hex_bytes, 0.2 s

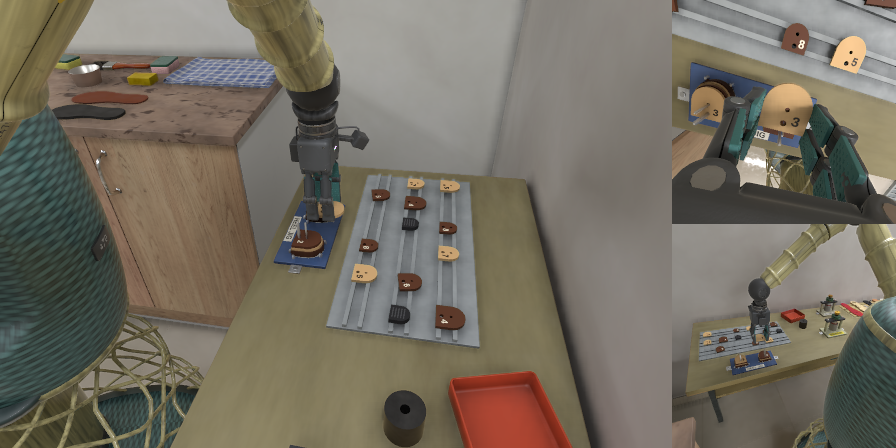R -41 479 689, 2 100 0, -20 0 -98, 49. Base. Camera 591, -2 61 79, 100 4 0

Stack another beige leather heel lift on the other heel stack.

7098598298017FC80D9DB800800800
